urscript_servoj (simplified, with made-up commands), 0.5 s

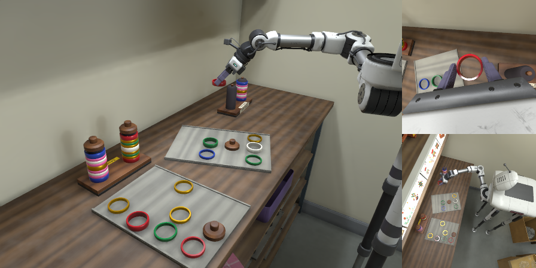R joints 73 101 -87 106 -89 52 17, 830 -107 208, 60 23 -77, 35 -94 0, 58. Torso joints 644. Base. Camera 241 943 588, 48 -74 -47, -83 -55 3
servoj([1.2713, 1.7569, -1.5157, 1.8530, -1.5607, 0.8990, 0.2974])
rq_move(120)
set_torso([0.644])
set_base([0.000, 0.000, 0.0000])

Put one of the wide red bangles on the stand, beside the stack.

servoj([1.3362, 1.6345, -1.4904, 1.5950, -1.3881, 0.9658, -0.1766])
rq_move(131)
set_base([0.000, 0.000, -0.0001])
